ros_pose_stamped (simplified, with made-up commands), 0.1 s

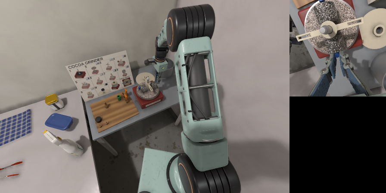R 585 156 163, 0 0 -100, 85 52 0, 11. Base. Camera -9 147 769, 58 10 -81, 17 -99 0
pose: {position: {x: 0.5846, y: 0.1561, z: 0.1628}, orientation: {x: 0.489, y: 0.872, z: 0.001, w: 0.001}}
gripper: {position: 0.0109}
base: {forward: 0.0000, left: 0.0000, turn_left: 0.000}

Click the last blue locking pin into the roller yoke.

pose: {position: {x: 0.5844, y: 0.1562, z: 0.1591}, orientation: {x: 0.489, y: 0.872, z: 0.000, w: 0.000}}
gripper: {position: 0.0002}
